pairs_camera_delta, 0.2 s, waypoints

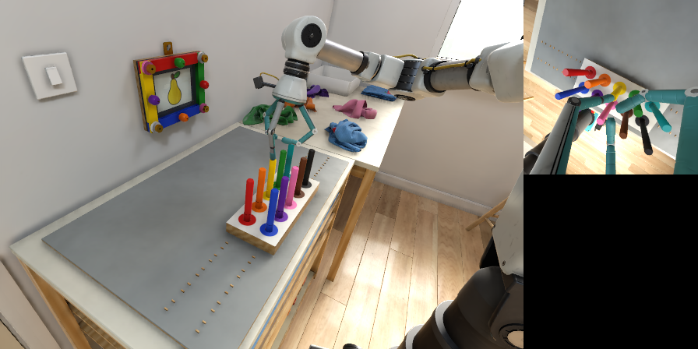R 31 -49 713, -23 91 35, 51 -19 84, 9, tips 0 1 200, 13 8 146, -14 8 146. Base. Camera 529, 9 -83 -56

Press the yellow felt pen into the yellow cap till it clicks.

position x=-15 y=+4 z=-33 rotation rx=+0.2 ry=+0.0 rz=-0.1 grip=-1 thumb thumb_x=+0 thumb_y=-1 thumb_z=+1 index index_x=+0 index_y=+0 index_z=+0 middle middle_x=+0 middle_y=+0 middle_z=+1 | base forward=+0 left=+0 turn_left=+0.0
